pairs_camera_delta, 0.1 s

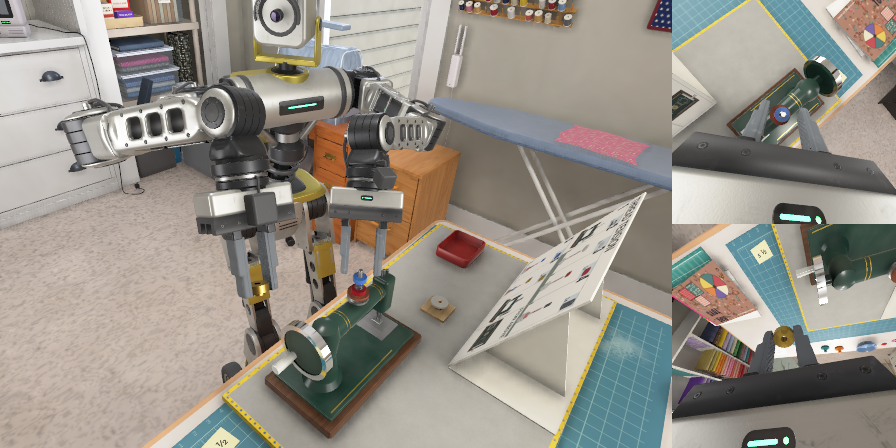R -98 75 535, 12 98 14, 74 -18 65, 27. L 39 67 669, -7 100 0, -100 -7 1, 40. Base. Camera 1519, 6 -84 -55

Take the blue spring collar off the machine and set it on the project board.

R: position x=+0 y=+0 z=+0 grip=-9 | L: position x=+0 y=+7 z=+6 | base forward=+0 left=+0 turn_left=+0.0
